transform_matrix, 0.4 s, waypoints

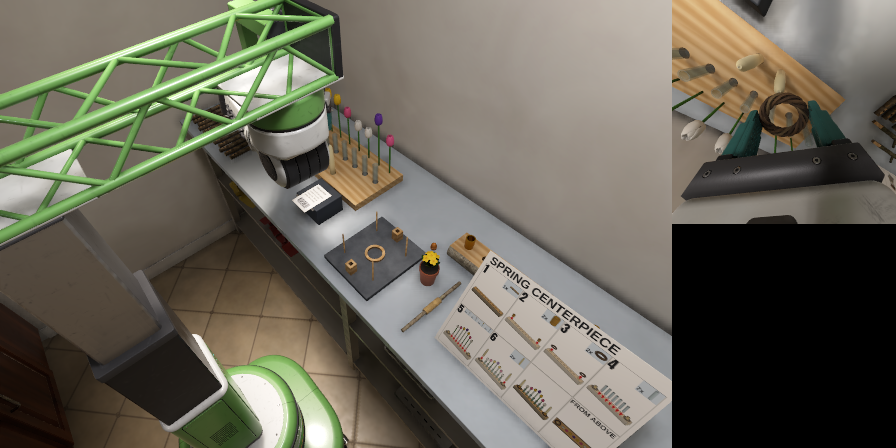R 689 472 195, 0 1 -100, -71 70 0, 66. Base. Camera 50 -551 1057, 35 55 -76, 79 -61 -8
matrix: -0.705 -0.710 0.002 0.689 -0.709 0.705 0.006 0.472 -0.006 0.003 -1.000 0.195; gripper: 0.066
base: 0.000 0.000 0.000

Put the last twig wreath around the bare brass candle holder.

matrix: -0.705 -0.709 0.000 0.707 -0.709 0.705 -0.002 0.321 0.001 -0.001 -1.000 0.193; gripper: 0.056
